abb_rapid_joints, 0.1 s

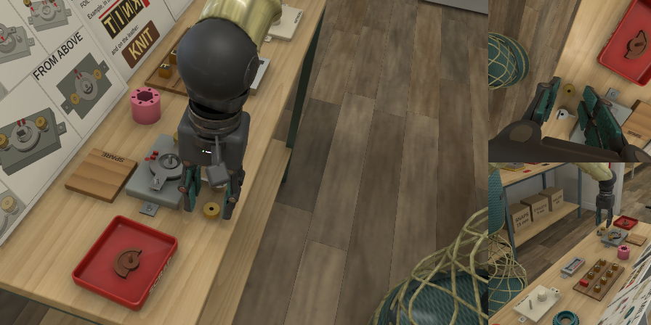R joints 128 24 39 101 -57 -56 -14, 752 -117 47, -1 -1 -100, 91 -43 0, 43. Torso joints 570. Camera 851 293 567, -22 -65 -73, -97 24 8
MoveAbsJ [127.6,24.1,38.9,101.3,-56.6,-56.5,-14.0], vmax, fine, tool0;
g_MoveTo 42.6;
Set_torso [570.2];

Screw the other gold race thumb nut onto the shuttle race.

MoveAbsJ [127.5,24.1,38.8,101.3,-56.7,-56.3,-13.9], vmax, fine, tool0;
